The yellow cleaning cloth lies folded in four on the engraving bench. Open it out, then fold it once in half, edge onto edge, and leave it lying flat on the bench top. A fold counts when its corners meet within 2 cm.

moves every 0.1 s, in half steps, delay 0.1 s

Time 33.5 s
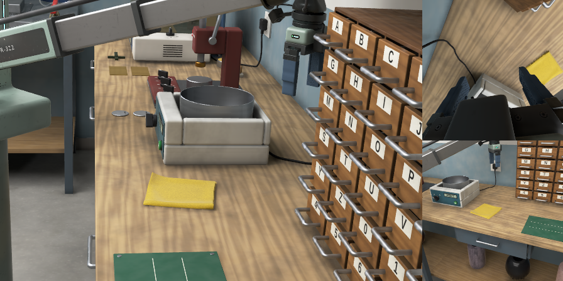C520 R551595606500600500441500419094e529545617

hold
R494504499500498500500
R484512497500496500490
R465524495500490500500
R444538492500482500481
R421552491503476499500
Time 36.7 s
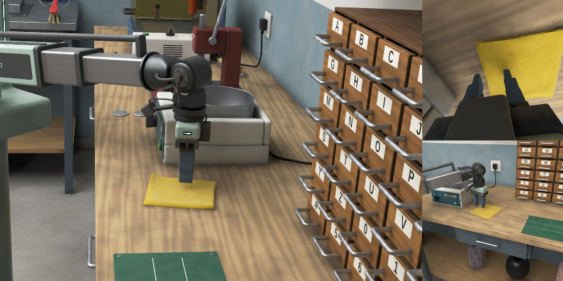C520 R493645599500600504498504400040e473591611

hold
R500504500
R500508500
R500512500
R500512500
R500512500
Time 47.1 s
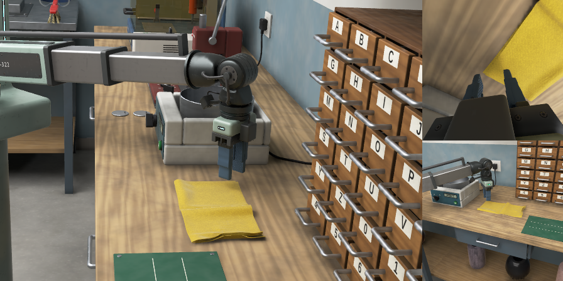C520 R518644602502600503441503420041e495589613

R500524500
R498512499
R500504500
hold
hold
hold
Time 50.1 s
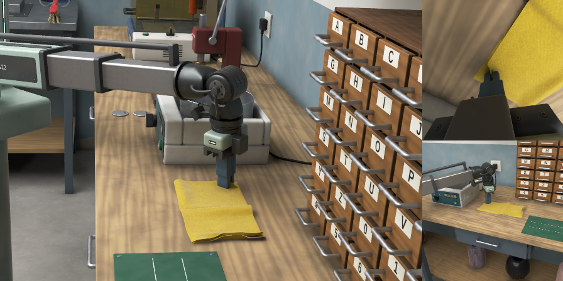C520 R515648598506599508441510420003e491594607

hold
R494490499500506500500
R486478498502512501500
R467454496504528502500
R450438493503544503500
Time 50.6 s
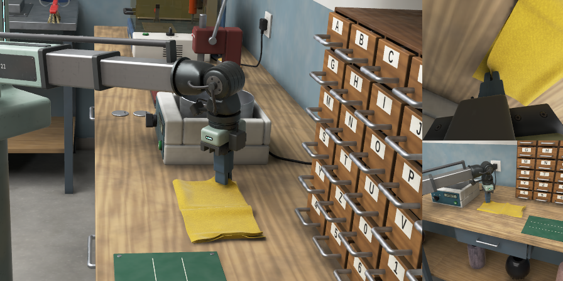C520 R513645598506599508436510424003e489592607

R427424491502562505500
R414426487504572506500
R404432485498580499500
R401448486493584492500
R398486487490588484500
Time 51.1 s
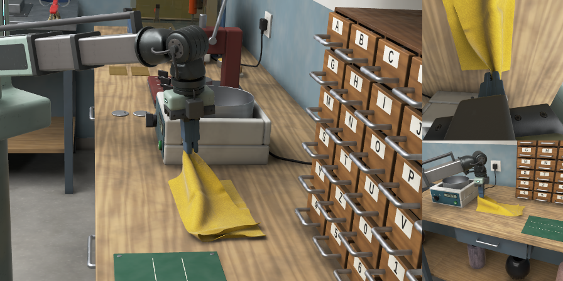C520 R492627595509599505404510474003e471577607

R401526486489588480500
R404554485490584478500
R404564485492580474500
R420568488495564478500
R433566492497546483500
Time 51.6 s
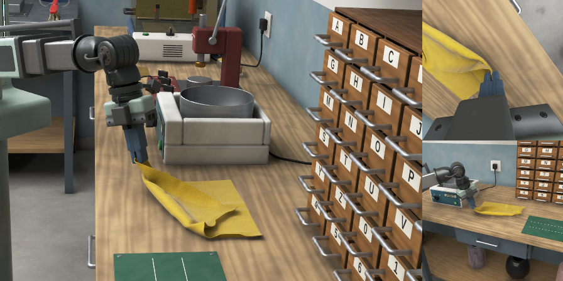C520 R467636591525596484415529543003e438585616

R453552492500526491500
R473534497
R490516498
R496506500500500500500
hold
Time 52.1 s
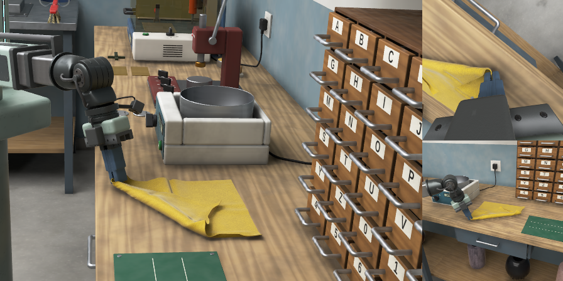C520 R458646590527594480424534556003e426596619

R500500500
R502500501500500500515
hold
R500500500
hold
hold
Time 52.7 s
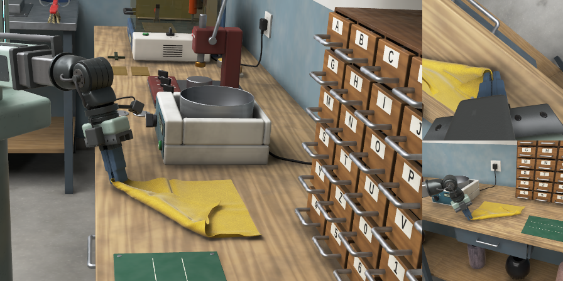C520 R458646590527594480425534556010e426596619

hold
R499498502500500500504
R490494507504500506500
R481484513509500513504
R477460516512500517500
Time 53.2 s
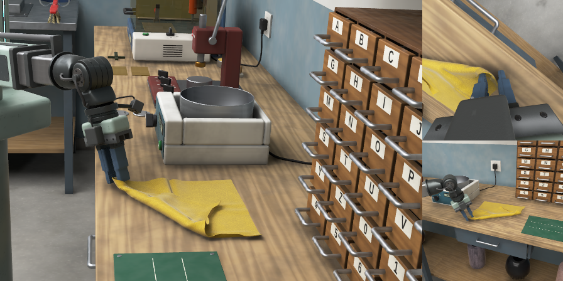C520 R458646591526595481424532556022e426595619

R488442512512496517503
R532450493508474517500
R578470469505452513503
R606490456501440512500
R612496452502436510503
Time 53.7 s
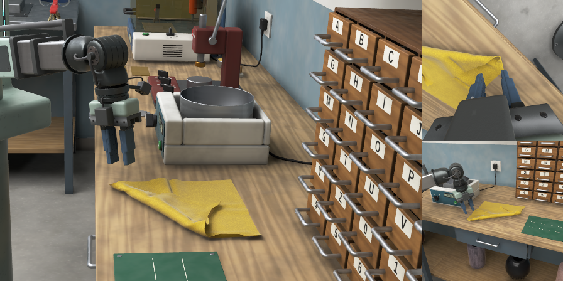C520 R462635590515599491412517545032e436584613

R609500453500438509500
R612500452500436509503
R608500455500438509500
R607502452502440510500
R599506457501444507500
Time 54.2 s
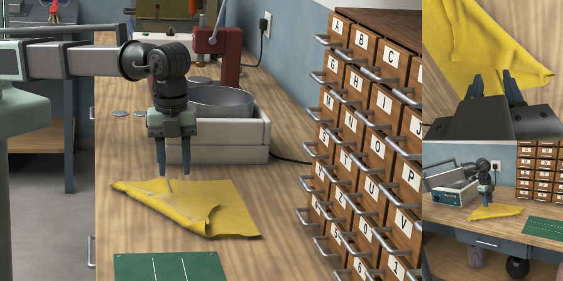C520 R490635578508600499401508490038e467582595

R585512464501450507500
R549518478501470503500
R522524490500488500503
R500518500
hold
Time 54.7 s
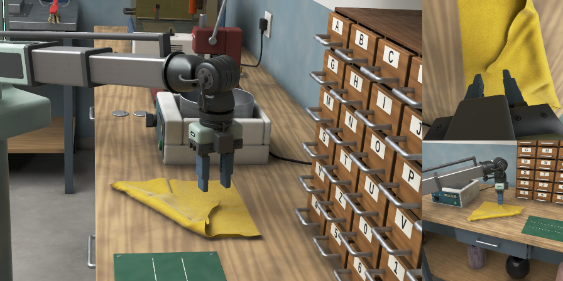C520 R508638570504600502410504458038e487585585

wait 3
R500500500
hold
hold
R502508501
R502518501
R502530501
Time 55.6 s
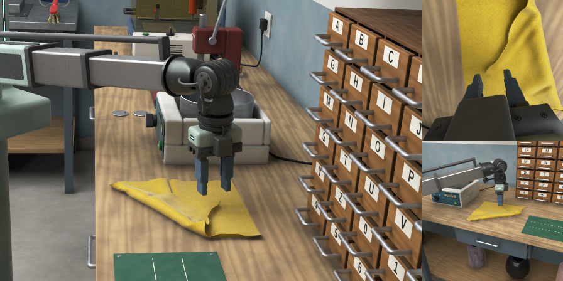C520 R508640571504600502409504458041e486586586

R502536501
R504534502
R502526501
R500512500
hold
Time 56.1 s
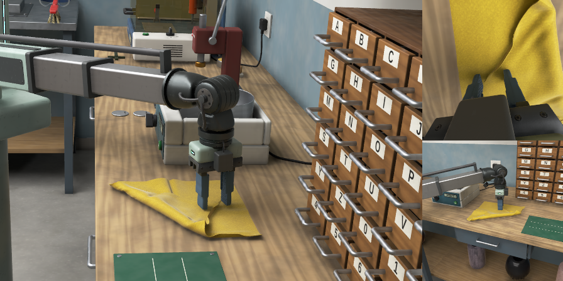C520 R508648571504600502409504458041e487593586

hold
hold
R500502500
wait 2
R500502500501500503481
R496502498
R493502497500500500500
R489502495
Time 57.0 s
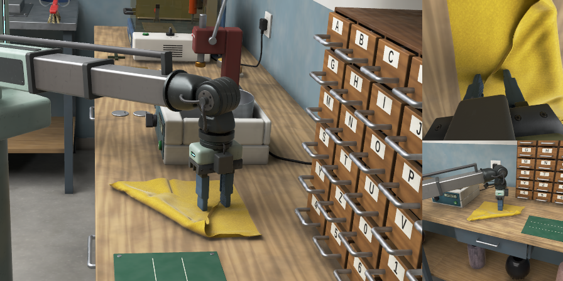C520 R508648570502600502409503458034e488593585

R491502496
hold
hold
hold
R496502498501500498490
R493502497502500496490
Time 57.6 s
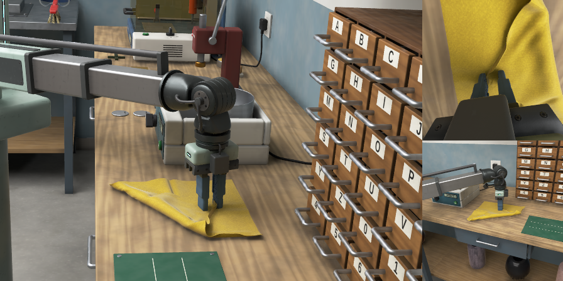C520 R506648570503600502409504458021e486593585

R489502495503500493490
R488502492504500491500
R490502493504500491500
R496504498502500495493
R500504500501500498494
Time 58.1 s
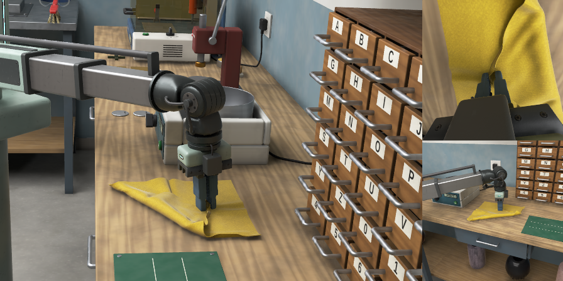C520 R504648569509600504410510458011e481594583

hold
hold
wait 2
R497492497500498500500
R491482491500496500500
R479464479498492499500
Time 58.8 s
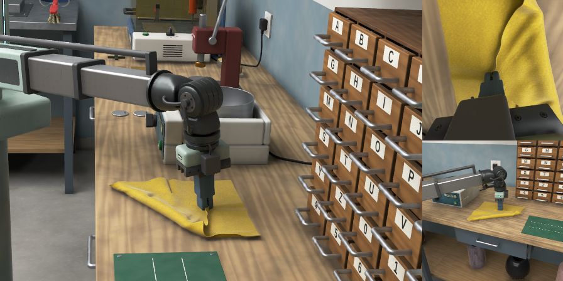C520 R504647568509599505410510457002e480593583

R468448468498486499500
R453436454498480499500
R443436446499474497500
R431440438504472495500
R432454436510470492500
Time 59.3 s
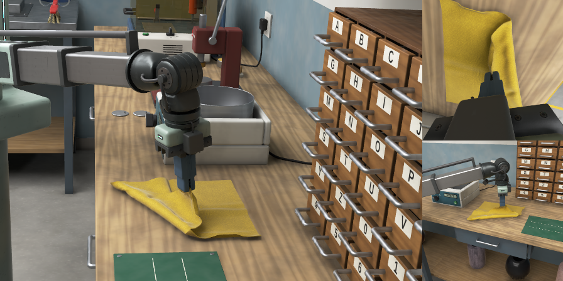C520 R493633558510599505419511443002e471582574

R429488433516470490500
R430524436516470490500
R432548436517470488500
R437554441515472487500
R445556447511478490500
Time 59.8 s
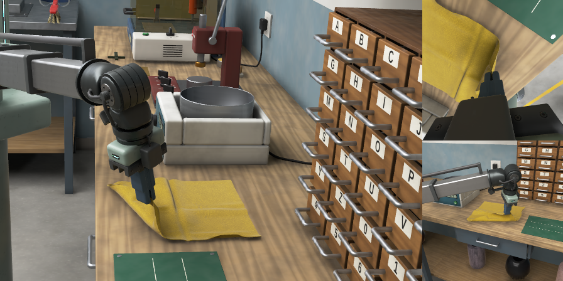C520 R475635541517596522439528426002e453582551

R455554460508486493500
R470544473504492495500
R483530484
R493512492
hold
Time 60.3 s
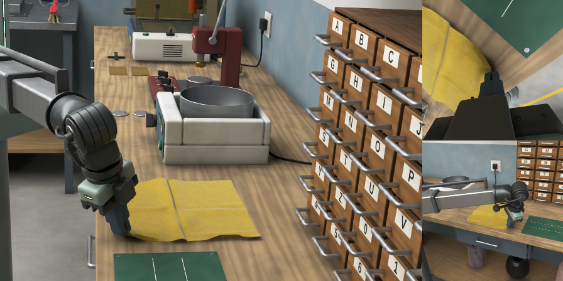C520 R466646533519594529448534422002e443594538

hold
hold
R502500501500500500516
hold
hold
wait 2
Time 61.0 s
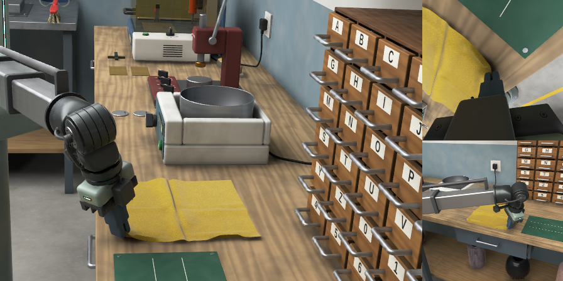C520 R466646533519594528447534422006e443594538

hold
R498500499499500502504
R492494490493500506500
R485484480487500509500
R484460477482500510500
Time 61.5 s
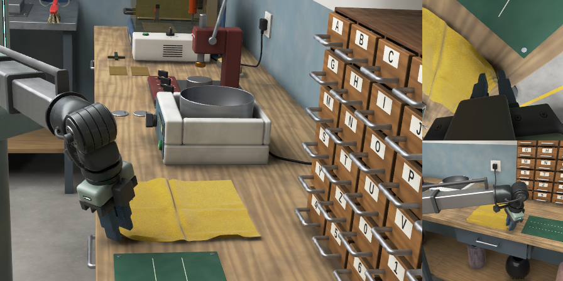C520 R466646532517595527447532422022e443594538

R486440487483506512500
R491448525486530516500
R496476566493558516497
R497494598494576517500
R498502607497582516500
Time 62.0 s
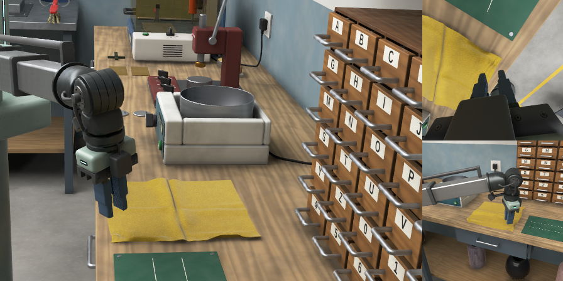C520 R463636536509599513429515432022e444583549

R500504612497584516500
R499504609497584516500
R499504614498586519495
R498504611498586519494
R498504607497582516500
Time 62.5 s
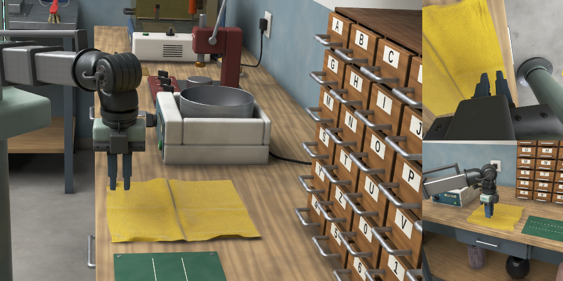C520 R462636564500600506400500498014e446583580

R498506602497576516500
R499518581499560513500
R499532550499540508500
R499542522501520503500
R500544509
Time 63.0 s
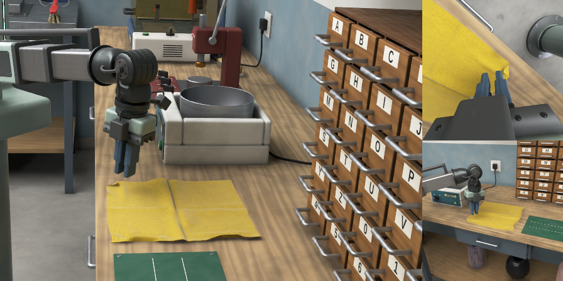C520 R462640586491599505416490553013e449587600

R500536500500500500500
R501528498
R501514498
hold
R500502500500500500497
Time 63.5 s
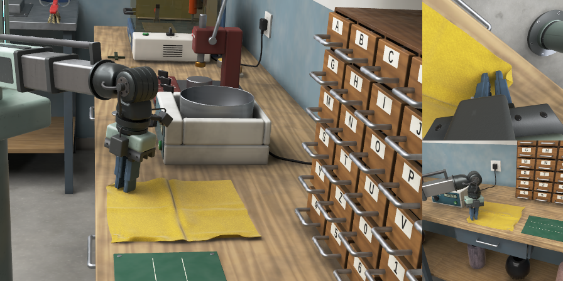C520 R462648587491599506417489555013e449594601

hold
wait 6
R500502500500500500503
hold
R497502503499500497540
R490502507495500491540
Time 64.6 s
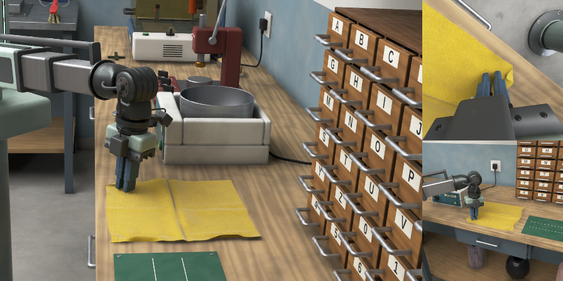C520 R462648587491599506417489555011e449594601

R485502509493500490540
R485502509494500493540
R487500509497500497534
R487500509499500497500
R487502509
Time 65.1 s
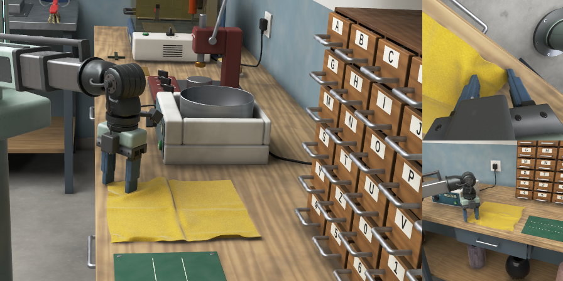C520 R458648589497600502417496556056e443594605

R487502509
R490502508498500499500
hold
hold
hold
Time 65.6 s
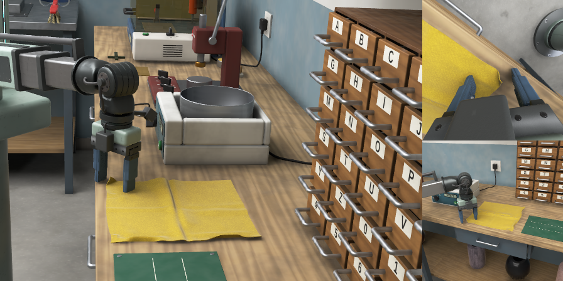C520 R456648591498600501417498556068e440594608

hold
R497494501500500500489
R497490503500500500477
R490490507
R488496512500500500465
R484500515
R485502513500500500480
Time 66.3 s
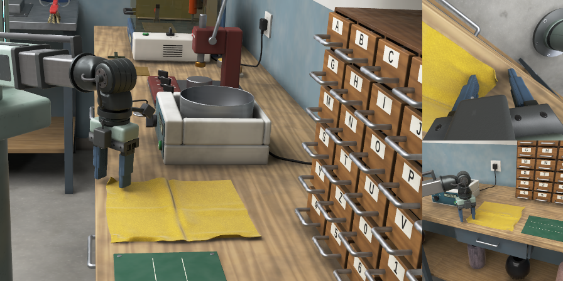C520 R454647592498600501417498556052e438593609

R490508508
R494512504
hold
hold
hold
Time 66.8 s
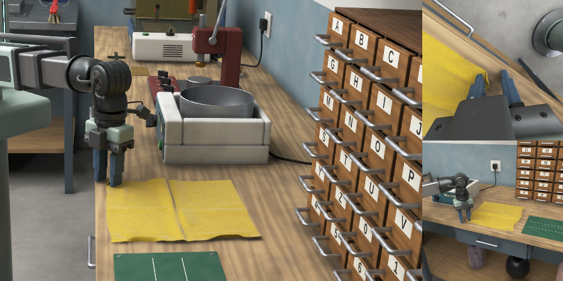C520 R452648594498600501417498556032e436594611

hold
R500502500
R500502500500500500468
R503502497
R507502494
R510502493
R509502495
R510502493
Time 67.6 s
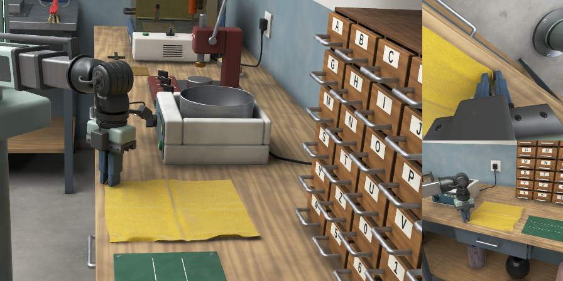C520 R453649593499600501417498556008e437595611

R510502493
hold
hold
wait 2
R508490501500494500500
R518474504501488498500
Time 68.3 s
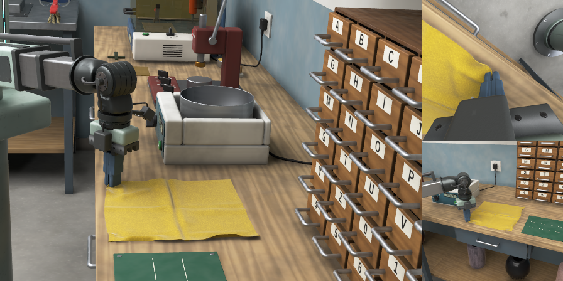C520 R455649592498600501417498556002e438594609

R536452508501472498500
R554436511500456500500
R577426515500440500500
R593424518500428500500
R599432519503420499500
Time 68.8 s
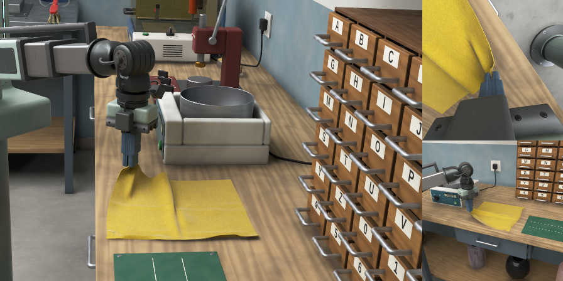C520 R466636595499600500404499528002e449583611

R606446522503414499500
R605488521501414498500
R606530522501414498500
R603560520501416498500
R597570520501422498500
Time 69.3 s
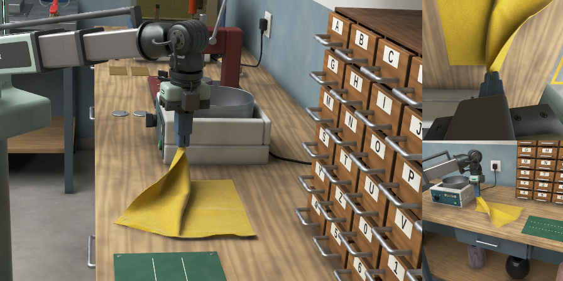C520 R493628600499600500410499456002e474576614

R587578517499434497500
R570572514498452499500
R546556510500474500500
R526536505
R510518502
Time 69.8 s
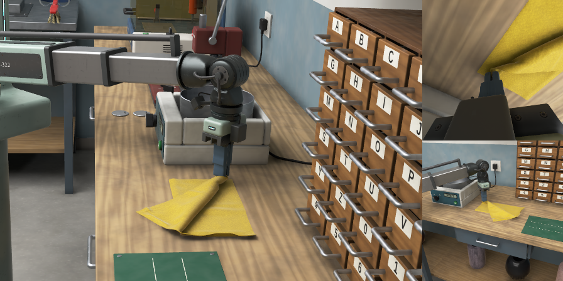C520 R513646604499600500443499418002e492591617

hold
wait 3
R500500500500500500516
hold
hold
hold
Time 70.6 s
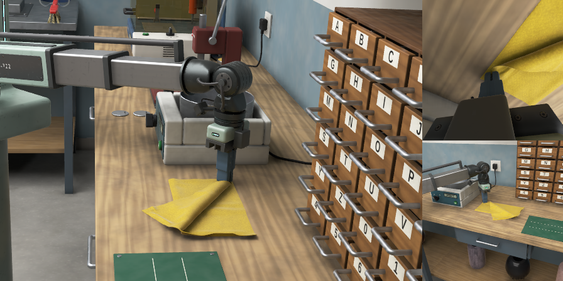C520 R514648604499600500443500418002e493593617

hold
hold
hold
hold
R504496506500500500504
R510490516
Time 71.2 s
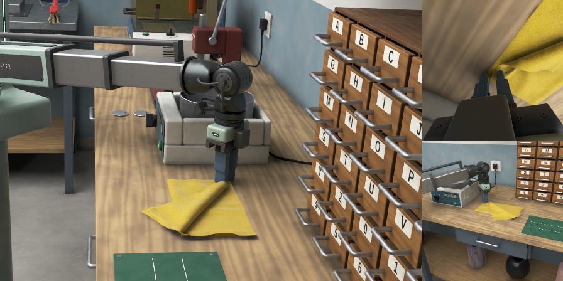C520 R514648604499600500443500418018e493593617

R514472522500500500507
R513444519
R494438489500504500508
R464456440500512500500
R440480400500516500500
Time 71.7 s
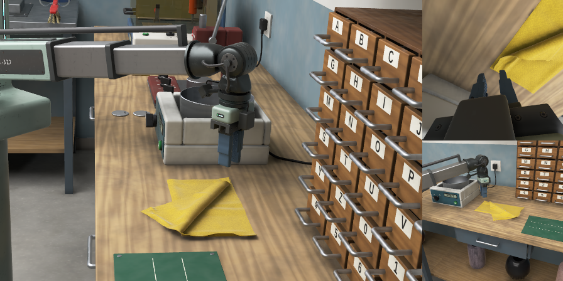C520 R515637605499600500441500419026e495585619

R432492393500516500500
R430494389500516500500
R428494388500518500500
R431494390499518502503
R430494387497516501500
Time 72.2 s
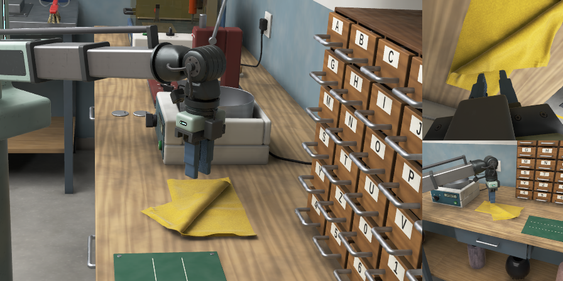C520 R497635577500600500429500429026e480582595

R433496395497516501504
R437500401499516502500
R454510427499512502500
R476524461
R492524490
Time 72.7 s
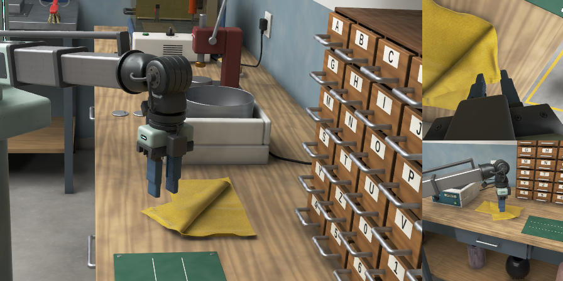C520 R482636553499600500421499439030e467582573

R498514499
hold
hold
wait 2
R502510501
R502522501501500498500
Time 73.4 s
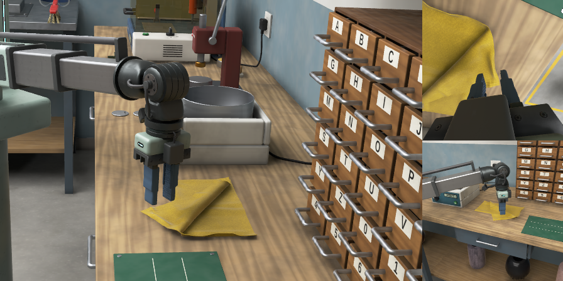C520 R482638553499600499421498438030e466585572

R503536499501502498500
R501542498
R500538500500502500500
R500530500
hold
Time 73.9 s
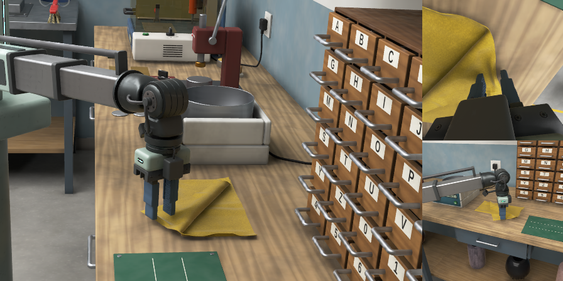C520 R482647553499600500421499439030e466592571

R500504500
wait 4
R500502500
R502502501500500500470
R503502503
R506502505
R510502507
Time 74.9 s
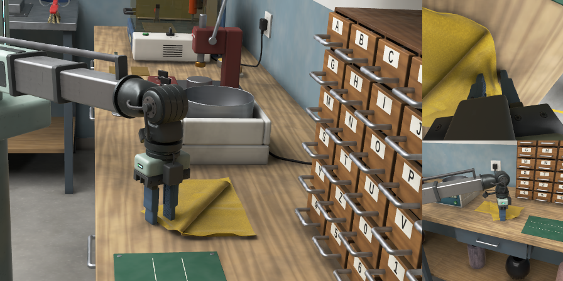C520 R483649553499600500420499440029e466594572

R510502507
R510502507
R508502506
R506502505
hold
